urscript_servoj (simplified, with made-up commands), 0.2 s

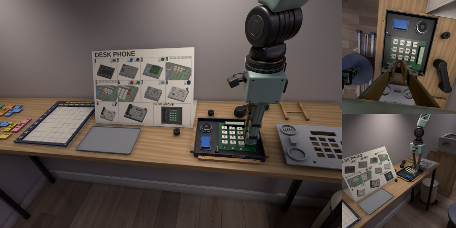R joints 60 44 119 0 17 -60, 359 -579 50, 0 0 -100, 0 -100 0, 20. Torso joints 158. Camera 480 -83 520, 21 -77 -61, -98 -18 -11
servoj([1.0542, 0.7645, 2.0738, -0.0052, 0.3024, -1.0466])
rq_move(226)
set_torso([0.158])

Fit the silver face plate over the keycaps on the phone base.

servoj([1.0570, 0.7326, 2.0746, -0.0044, 0.3334, -1.0197])
